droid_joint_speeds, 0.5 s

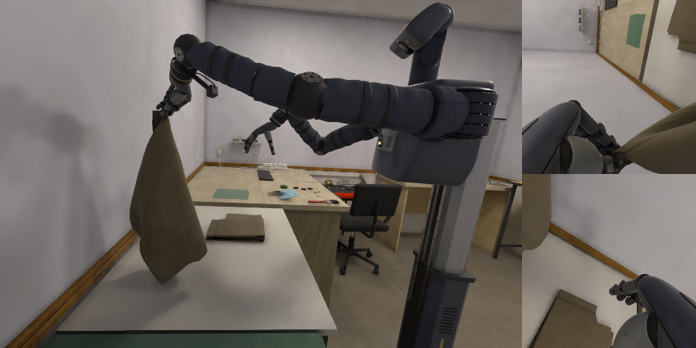R joints 50 48 -32 115 48 -96 40, 547 -262 416, 0 0 -100, 100 0 0, 96, tips 15 -12 123, 21 106 124, 4 106 125, -13 107 122, -28 104 102. L joints 91 9 -51 33 86 -63 -92, 806 80 549, 71 -3 -71, 4 100 -1, 0, tips 16 -36 125, 20 -50 126, 5 -49 126, -12 -47 122, -28 -88 110. Torso joints 878. Base. Camera 430 800 532, 10 -98 -20, -99 -11 6

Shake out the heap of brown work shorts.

[0.00, 0.00, 0.00, 0.00, 0.00, 0.00, 0.00, 0.00, 0.000, 0.000, 0.000, 0.000, 0.000, 0.000, 0.000, 0.000, 0.000, 0.000, 0.000, 0.000, 0.000, 0.000, 0.000, -0.03, 0.02, 0.00, 0.05, -0.01, 0.01, 0.02, 1.00, 0.000, 0.000, 0.000, 0.000, 0.000, 0.000, 0.000, 0.000, 0.000, 0.000, 0.000, 0.000, 0.000, 0.000, 0.000, 0.000, 0.000, 0.000, 0.000]
